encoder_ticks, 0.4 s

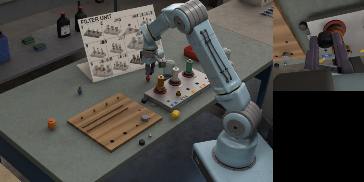R joints 49 33 -27 101 3 58 -39, 253 -472 972, 0 -1 -100, -87 -50 0, 20. Torso joints 511. Base. Camera 802 1040 1918, -26 -80 -55, -96 29 4
2604,2425,1744,3199,2086,2704,1602,20,511,0,0,2048

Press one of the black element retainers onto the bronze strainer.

2617,2359,1729,3287,2072,2678,1577,11,511,0,0,2048
